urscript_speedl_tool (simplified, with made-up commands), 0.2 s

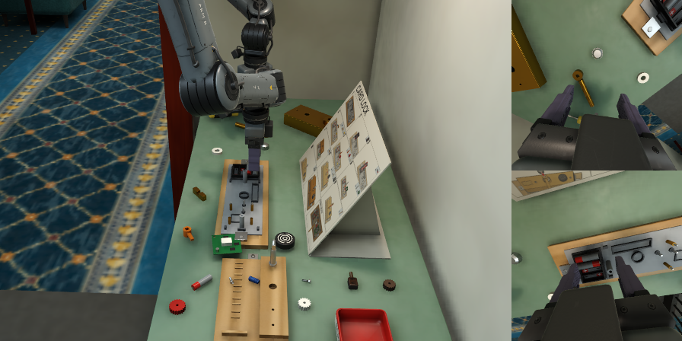R 14 769 1245, 0 100 0, -5 0 -100, 63. L 11 716 1484, 0 100 0, -88 0 -48, 77. Base. Camera 849, 1 54 84, 100 -2 0

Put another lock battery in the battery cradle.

right: speedl(in_tool([-0.050, 0.212, -0.036, 0.01, 0.01, 0.29]), a=5)
right: rq_move(71)
left: speedl(in_tool([0.000, 0.000, 0.000, 0.00, 0.00, 0.00]), a=5)
left: rq_move(45)
set_base([0.000, 0.000, 0.00])
